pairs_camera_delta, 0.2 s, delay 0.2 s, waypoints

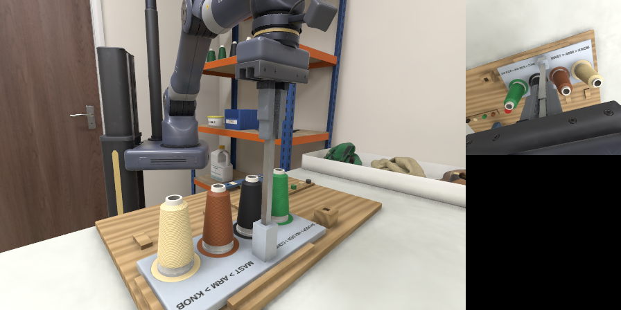R 58 -37 347, -2 98 21, -76 12 -64, 12. Base. Camera 284, 2 -98 -21

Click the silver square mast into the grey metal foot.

position x=+0 y=+25 z=+5 rotation rx=+0.0 ry=+0.0 rz=-0.3 grip=-12 | base forward=+1 left=+0 turn_left=+0.0
